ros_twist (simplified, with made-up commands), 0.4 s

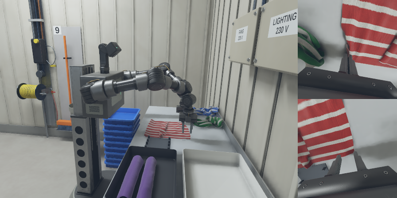R 631 -82 50, 0 0 -100, 100 3 0, 38. L 605 174 21, 0 0 -100, -100 -3 0, 2. Base. Camera 580 -1249 558, -17 95 -25, 98 17 1

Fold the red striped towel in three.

right_twist: {linear: {x: 0.002, y: 0.001, z: -0.020}, angular: {x: 0.00, y: 0.00, z: 0.05}}
right_gripper: {position: 0.038}
left_twist: {linear: {x: 0.000, y: 0.000, z: 0.000}, angular: {x: 0.00, y: 0.00, z: 0.00}}
left_gripper: {position: 0.004}
cmd_vel: {linear: {x: 0.000, y: 0.000}, angular: {z: 0.000}}
